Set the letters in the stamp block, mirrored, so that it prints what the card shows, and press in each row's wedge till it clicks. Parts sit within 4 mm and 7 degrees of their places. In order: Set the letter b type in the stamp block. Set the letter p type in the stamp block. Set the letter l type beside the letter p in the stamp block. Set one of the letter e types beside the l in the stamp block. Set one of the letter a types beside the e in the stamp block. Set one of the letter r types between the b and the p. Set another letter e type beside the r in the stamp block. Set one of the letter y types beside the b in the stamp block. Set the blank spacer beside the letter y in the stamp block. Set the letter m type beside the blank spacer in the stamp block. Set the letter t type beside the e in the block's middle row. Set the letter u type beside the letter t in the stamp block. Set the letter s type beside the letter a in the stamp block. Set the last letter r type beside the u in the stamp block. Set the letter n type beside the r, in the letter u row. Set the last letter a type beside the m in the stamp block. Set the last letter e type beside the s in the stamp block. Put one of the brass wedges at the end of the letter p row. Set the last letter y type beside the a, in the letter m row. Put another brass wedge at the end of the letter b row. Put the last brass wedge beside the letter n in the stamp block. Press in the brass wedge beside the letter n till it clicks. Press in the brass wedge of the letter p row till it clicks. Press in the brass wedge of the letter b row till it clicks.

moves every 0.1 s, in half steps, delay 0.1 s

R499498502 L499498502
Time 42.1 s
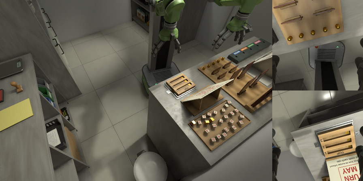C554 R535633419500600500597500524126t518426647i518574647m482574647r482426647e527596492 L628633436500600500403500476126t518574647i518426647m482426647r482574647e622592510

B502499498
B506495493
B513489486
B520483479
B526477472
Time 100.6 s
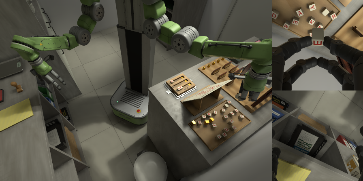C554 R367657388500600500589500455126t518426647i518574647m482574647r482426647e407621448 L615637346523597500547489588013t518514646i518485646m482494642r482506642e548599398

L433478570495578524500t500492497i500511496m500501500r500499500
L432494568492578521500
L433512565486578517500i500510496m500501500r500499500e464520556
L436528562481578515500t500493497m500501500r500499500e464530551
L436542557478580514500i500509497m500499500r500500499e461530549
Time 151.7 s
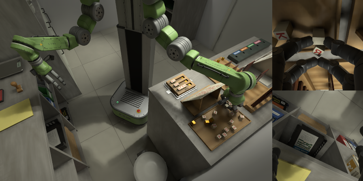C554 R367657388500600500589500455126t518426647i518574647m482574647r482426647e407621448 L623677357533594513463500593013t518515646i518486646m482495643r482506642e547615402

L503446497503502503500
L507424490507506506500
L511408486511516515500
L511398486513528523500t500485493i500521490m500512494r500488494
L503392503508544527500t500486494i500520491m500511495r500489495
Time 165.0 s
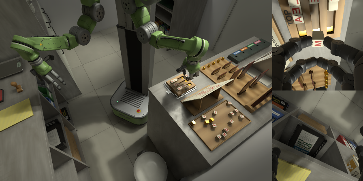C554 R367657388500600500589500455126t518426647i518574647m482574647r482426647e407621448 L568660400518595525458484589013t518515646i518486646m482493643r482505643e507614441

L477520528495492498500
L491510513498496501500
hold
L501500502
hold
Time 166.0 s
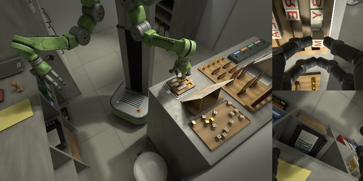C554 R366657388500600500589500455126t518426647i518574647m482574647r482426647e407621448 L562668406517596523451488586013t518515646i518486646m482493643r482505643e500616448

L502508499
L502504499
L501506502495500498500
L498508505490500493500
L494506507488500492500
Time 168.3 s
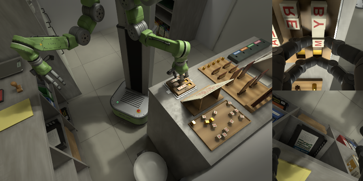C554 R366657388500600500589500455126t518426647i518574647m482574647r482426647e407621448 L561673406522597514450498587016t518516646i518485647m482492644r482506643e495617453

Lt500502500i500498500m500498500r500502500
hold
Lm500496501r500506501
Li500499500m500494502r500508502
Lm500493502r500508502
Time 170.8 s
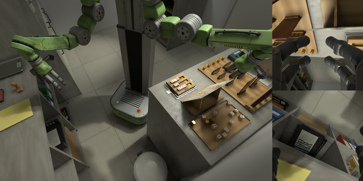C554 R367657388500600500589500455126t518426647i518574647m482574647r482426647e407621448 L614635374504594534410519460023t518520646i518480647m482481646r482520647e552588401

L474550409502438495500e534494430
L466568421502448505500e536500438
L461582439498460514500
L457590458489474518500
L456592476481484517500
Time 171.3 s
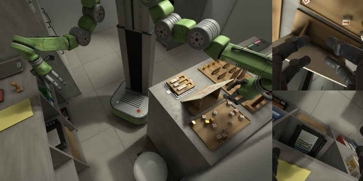C554 R367657388500600500589500455126t518426647i518574647m482574647r482426647e407621448 L607650351485592536443522421024t518520646i518480647m482481646r482520647e562585383

L458588490477490517500
L467572495477492513500
L478550499484496507500
L487526501491498504500
L495510502
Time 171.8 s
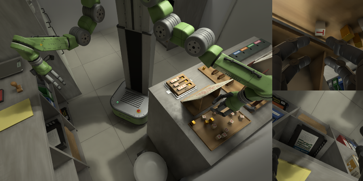C554 R367657388500600500589500455126t518426647i518574647m482574647r482426647e407621448 L597670346470593519450502414024t518520646i518480647m482481646r482520647e562596387

hold
hold
hold
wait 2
L497496503
hold
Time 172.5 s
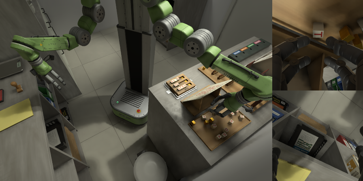C554 R367657388500600500589500455126t518426647i518574647m482574647r482426647e407621448 L596672346469593518450500413024t518520646i518480647m482481646r482520647e561597387

hold
hold
L499508503500502500500
L499516503
L499518503
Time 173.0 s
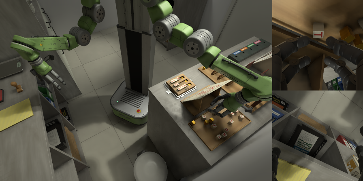C554 R367657388500600500589500455126t518426647i518574647m482574647r482426647e407621448 L596673346469593518450500414024t518520646i518480647m482481646r482520647e561597387

L501514502
L501510502
L499504503t500498500i500503500m500502500r500497500
Lt500496500i500506500m500504500r500495500
Lt500496500m500504500r500495500
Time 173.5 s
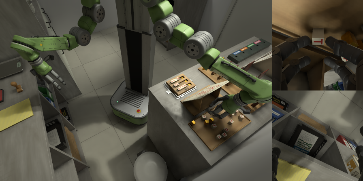C554 R367657388500600500589500455126t518426647i518574647m482574647r482426647e407621448 L596676346469593518449500414021t518519646i518481647m482481646r482519647e562599387

Lt500499500i500502499m500501500r500498499
Lt500495498i500509496m500508497r500492497
Lt500488495i500518492m500516493r500483493
L499496503t500483492i500524488m500523489r500477489
L499484503i500522490m500516492r500483492
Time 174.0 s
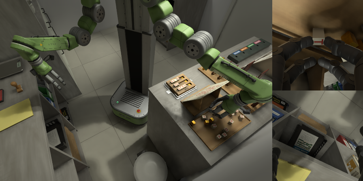C554 R367657388500600500589500455126t518426647i518574647m482574647r482426647e407621448 L596676346469593518450500414013t518515646i518486646m482493643r482506643e562599387

L499468503t500483493i500523490m500514494
Re499498498 L504446505500506500500e501488502
L515428509501514502500e507474497
L537416518498532505500e525452491
L556412527495552509500t500485494i500522490m500512494r500488494e536442488
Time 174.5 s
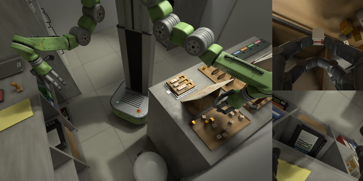C554 R367657388500600500589500455126t518426647i518574647m482574647r482426647e407621448 L599663347470593520443500418012t518514646i518486646m482494643r482505643e561595387

L569418537492566512500t500487494i500520491m500510495r500489495e540450491
Re499500498 L571424540488576512500t500487495i500519492m500509496r500491496e537466499
L565434543481578511500t500488495i500517493m500507497r500492496
L558444546476578511500t500489495i500516493r500493496
L548454548474578512500t500490496i500515494m500506498r500494497e511488530
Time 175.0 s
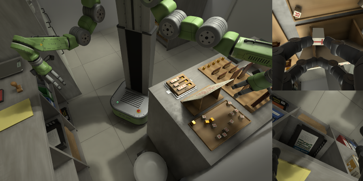C554 R367657388500600500589500455126t518426647i518574647m482574647r482426647e407621448 L617643357477594526405485471013t518515646i518486646m482494643r482506643e570585388

L540460550474580510500i500514495m500505498e507490534
L532464551473580508500e498500538
L522472554473578508500e493506543
L511478554473578503500t500491496m500504498r500495498
L499484555472578502500i500513494
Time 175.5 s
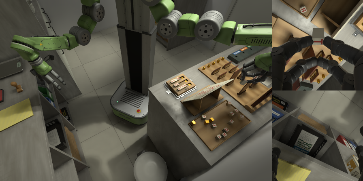C554 R367657388500600500589500455126t518426647i518574647m482574647r482426647e407621448 L627634370485598515414480547013t518515646i518486646m482494643r482506643e571584398

L485492555474580501500i500513495r500496498
L476498555476580500500r500495498
L467510552477580502500t500489496i500515494m500506497r500493497
L460520547479580503500i500516494m500507497
L454532538482582504500
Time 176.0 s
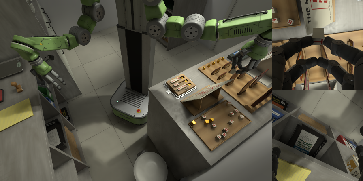C554 R367657388500600500589500455126t518426647i518574647m482574647r482426647e407621448 L622634384491600499471498596013t518515646i518486646m482494643r482506643e560593412

L450542529483582506500m500506497
L446552520484582507500t500490496i500514494m500505498r500494497
L443558510483582510500t500491496i500513495m500504498r500495498
L440562503481580511500i500512495m500503498r500496498
L439560497475578509500t500492497m500503499r500497499
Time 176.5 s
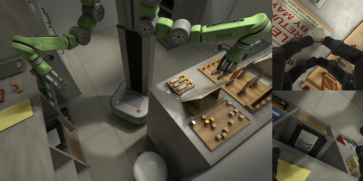C554 R367657388500600500589500455126t518426647i518574647m482574647r482426647e407621448 L607647389482598492545516588013t518515646i518486646m482494643r482506643e549603420

L434554495472578506500r500496498
L429546495469578505500t500490496i500514494m500505498r500494497
L426536496467578504500
L423526500465576500500r500495498
L425518503463574497500i500513495
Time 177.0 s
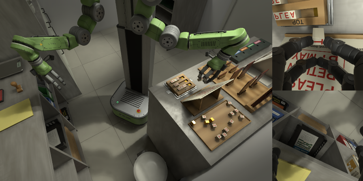C554 R367657388500600500589500455126t518426647i518574647m482574647r482426647e407621448 L587660387468593483589535528013t518515646i518486646m482493643r482506643e538612424

L425510508460574494500
L427504513462572489500
L431500518465572481500
L435498521467572475500
L437500522470572472500
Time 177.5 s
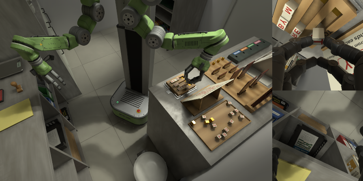C554 R367657388500600500589500455126t518426647i518574647m482574647r482426647e407621448 L567662389466591475586520454013t518515646i518486646m482493643r482506643e520616430

L449508523476566471500
L460512523481560473500
L474510516487544482500
L485508511491526491500
L494504507496512495500
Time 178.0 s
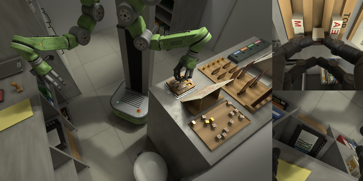C554 R366657388500600500589500455126t518426647i518574647m482574647r482426647e407621448 L556664394474593474552491415013t518515646i518486646m482493643r482506643e503623436

L499502503
hold
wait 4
L503500501
Lt500491496i500512495m500504498r500496498
hold
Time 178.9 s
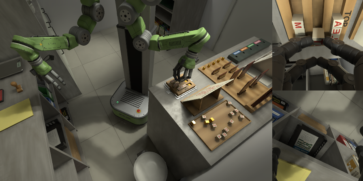C554 R366657388500600500589500455126t518426647i518574647m482574647r482426647e407621448 L556664394474593474550490414013t518515646i518486646m482493643r482506643e502625437

hold
L500512500t500490496i500514495m500506498r500494498
L499522498t500488495i500516493m500507496r500492496e496510502
L502522499499500498500m500508496e495506502
L501516502e496506502
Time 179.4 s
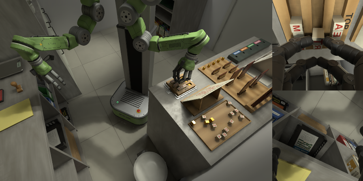C554 R367657388500600500589500455126t518426647i518574647m482574647r482426647e407621448 L556668394474593474550490414013t518515646i518486646m482494643r482505643e502626437

L500508504m500507498r500493497e496506502
L498504505500500500500
L501504502503500503500
L503506497510500507500
L501510493512500508500t500490496i500514494m500506497r500494497
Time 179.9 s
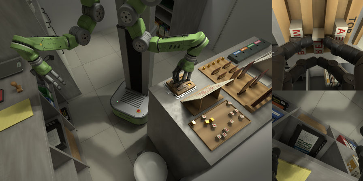C554 R366657388500600500589500455126t518426647i518574647m482574647r482426647e407621448 L556670394473593476550492414013t518515646i518486646m482494644r482506643e502627437

L499512492511500506500i500513495m500505497r500495497
L498508496t500491497m500504498r500496498
Li500512495
L501500502500500500500t500490496i500514495m500505498r500495498
hold
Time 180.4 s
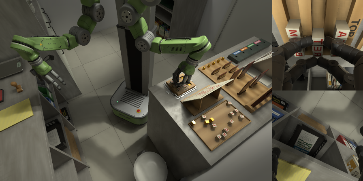C554 R366657388500600500589500455126t518426647i518574647m482574647r482426647e407621448 L555672393470594482550499413013t518515646i518486646m482494643r482506643e505626436

Lt500491496i500512495m500504498
Lt500493498i500509497m500503499r500497499
Lt500498499i500503499m500501499r500499499
Lt500501500i500499500m500499500r500501500
Lt500501500i500499500m500499500r500501500
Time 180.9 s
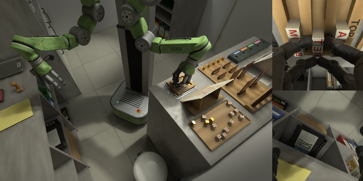C554 R367657388500600500589500455126t518426647i518574647m482574647r482426647e407621448 L555672393470594482550499413014t518515646i518485647m482493643r482507643e506626436

Lt500502500i500498500m500498500r500502500
Lt500503500i500497500m500497500r500503500
Lt500503500
Lt500503500i500496500
L500498500t500504500i500495500m500498500r500502500
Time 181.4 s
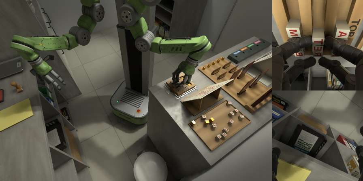C554 R366657388500600500589500455126t518426647i518574647m482574647r482426647e407621448 L555672393470594482550499413017t518517646i518484646m482490643r482510644e506626436

L501488502t500505501i500494501e500480500
L503470501r500501500
L509446496496498500500i500498501
L518430487493492499500t500499500i500501500m500495501r500505501
L541424470486484498500t500498500m500494502r500507502
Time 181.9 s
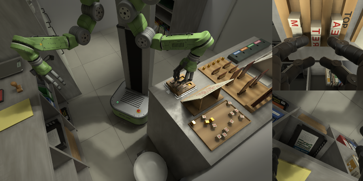C554 R366657388500600500589500455126t518426647i518574647m482574647r482426647e407620448 L557663392470593480551497414027t518522646i518479647m482488643r482511644e506620436

L563428456482478499500m500494503
L581438450485476505500m500495502r500505502
L590446451488476508500
L594446451494476505500
L594442451501476502500
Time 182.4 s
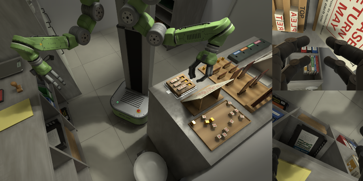C554 R367657388500600500589500455126t518426647i518574647m482574647r482426647e407620448 L576646379474589463568490427024t518520646i518480647m482481646r482519646e521611430

L591442448507476497500
L587448445512474492500
L590466437513474494500
L591490430511476500500
L587520430509478500500e578490445
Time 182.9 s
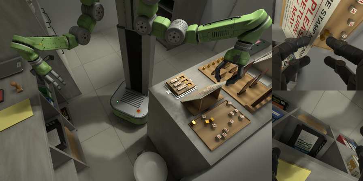C554 R366657388500600500589500455126t518426647i518574647m482574647r482426647e407620448 L601634363482593466582495443024t518520646i518480647m482480646r482519646e544602418

L581546432507480501500e567498450
L572566437503482501500
L562576439500484500500
L554586445499484498500
L549592449499484498500
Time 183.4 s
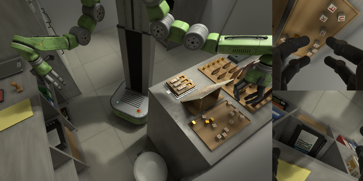C554 R367657388500600500589500455126t518426647i518574647m482574647r482426647e407621448 L621650345484593468590501457024t518520646i518480647m482480646r482519646e564601404

L543590454499486498500
L536580459498488496500
L524560471498490495500
L513538485498492496500
L505518496
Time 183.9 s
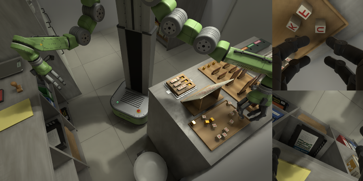C554 R367657388500600500589500455126t518426647i518574647m482574647r482426647e407621448 L631670334487593466594501467024t518520646i518480647m482480646r482519646e573600396

hold
hold
hold
hold
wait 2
L497498503
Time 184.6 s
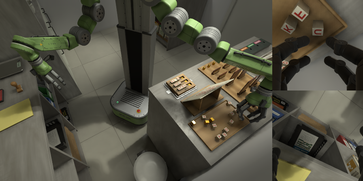C554 R367657388500600500589500455126t518426647i518574647m482574647r482426647e407621448 L631671333488593466595500468024t518520646i518480647m482480646r482519646e574600395

hold
hold
hold
L500506504
L501516506499502498500
L501518506
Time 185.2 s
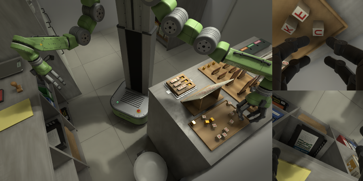C554 R367657388500600500589500455126t518426647i518574647m482574647r482426647e407621448 L631672333488593466595500468024t518520646i518480647m482480646r482519646e574600395

L499514503
L499506503
L499504503t500498500i500503500m500502500r500498500
Lt500495500i500505500m500504500r500496500
Lm500504500r500496500
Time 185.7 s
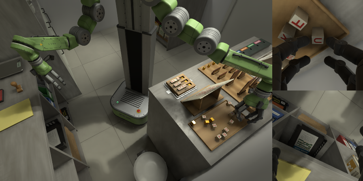C554 R367657388500600500589500455126t518426647i518574647m482574647r482426647e407621448 L631676334489593466595500467023t518519646i518480646m482480646r482519646e574601395

Lt500496500i500504500m500504500r500496500
Lt500496499i500507498m500506498r500494498
Lt500490496i500516493m500515494r500485494
L497496503t500484492i500524488m500521489r500479489
L497482503t500485493i500521490m500516492r500484492
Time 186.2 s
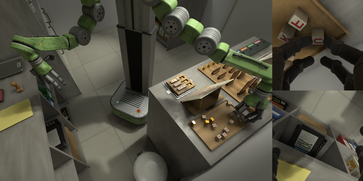C554 R367657388500600500589500455126t518426647i518574647m482574647r482426647e407621448 L631676334489593466595500467014t518515647i518485646m482490644r482510644e574601395

L499464503t500485494i500521491m500511495r500488495
L496436506i500522490m500512495
L488412512498502501500t500485494r500488495
L475396527499506503500i500521491m500511495r500489495
L462394541499508503500t500487495i500518493m500508497r500492497
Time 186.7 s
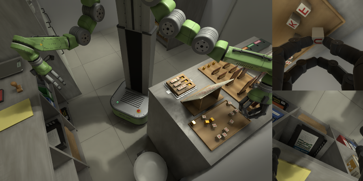C554 R367657388500600500589500455126t518426647i518574647m482574647r482426647e407621448 L630663335489593466594499467012t518514646i518486646m482494643r482505643e572601397

L450400555496510502500t500489496i500515495m500506498r500494498
L444412565495512504500t500491496i500514495m500504498r500496498
L436422573495514504500t500493497i500511496m500501499r500499499
L429434576494516505500t500495498i500508497m500499500r500501500
L423448581494516505500t500496498i500507498m500497501r500503501
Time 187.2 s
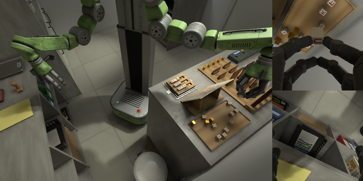C554 R367657388500600500589500455126t518426647i518574647m482574647r482426647e407621448 L617638349485592463591498459013t518514646i518485646m482493643r482506643e560600408

L422466584493518508500m500498501r500502501
L422496579492520510500t500494498i500509497m500501500r500499500
L425524571492522510500t500491497i500513495m500505498r500495498e442514542
Re500498500 L427554562492524512500t500490496i500514494m500507497r500494497e448530535
L429576556495524513500t500491497i500513495m500505498r500496498
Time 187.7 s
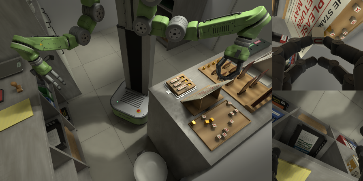C554 R367657388500600500589500455126t518426647i518574647m482574647r482426647e407621448 L596633370475588459583498445014t518515646i518485647m482492644r482507644e543600421

L427586553500526509500t500493497i500511496m500502499r500498499
L425584552503528501500i500510497m500501500r500499500
L421574553504530494500t500494498i500509497m500500501r500500501
L415566556505532487500
L418552557504530480500i500509497
